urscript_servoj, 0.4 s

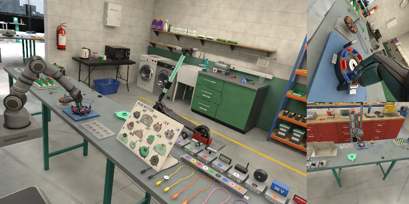R joints 31 21 23 118 63 30 -124, 496 25 67, 22 -5 -97, 55 83 8, 0, tips 12 33 104, 19 46 105, 4 45 105. Torso joints 554. Base. Camera -276 -1400 773, 70 62 -34, 69 -70 15
servoj([0.5399, 0.3611, 0.3974, 2.0642, 1.0920, 0.5161, -2.1703])
rq_move(255)
set_thumb([0.012, 0.033, 0.104])
set_index([0.019, 0.046, 0.105])
set_middle([0.004, 0.045, 0.105])
set_torso([0.554])
set_base([0.000, 0.000, 0.0000])

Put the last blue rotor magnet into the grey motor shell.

servoj([0.5227, 0.3769, 0.3734, 2.0728, 1.1339, 0.5110, -2.2232])
set_thumb([0.014, 0.051, 0.096])
set_index([0.017, 0.036, 0.101])
set_middle([0.004, 0.036, 0.100])
